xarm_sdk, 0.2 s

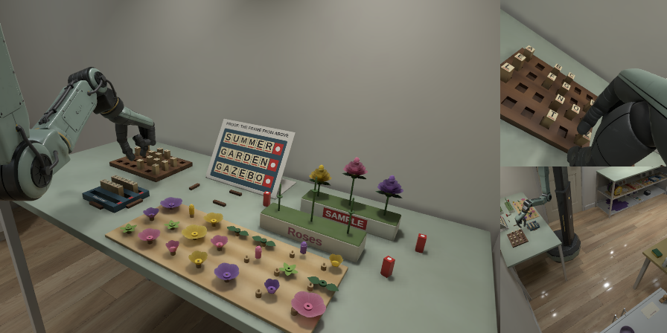R 243 462 91, 2 5 -100, 77 64 4, 9, tips 20 36 148, 21 76 150, 8 52 89, -13 48 79. Camera 351 -544 445, 22 90 -38, 97 -23 3
arm.set_servo_cartesian([242.6, 462.4, 90.7, 177.4, -1.2, 129.5])
arm.set_gripper_position(67)
arm.move_thumb(19.6, 36.1, 148.4)
arm.move_index(20.9, 76.1, 150.3)
arm.move_middle(8.0, 52.4, 89.1)
arm.move_ring(-13.5, 48.0, 79.2)

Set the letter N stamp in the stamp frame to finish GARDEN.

arm.set_servo_cartesian([259.0, 503.9, 89.0, 177.0, -1.2, 129.8])
arm.set_gripper_position(69)
arm.move_thumb(19.8, 36.3, 149.1)
arm.move_index(20.8, 75.6, 150.2)
arm.move_middle(8.1, 52.4, 88.9)
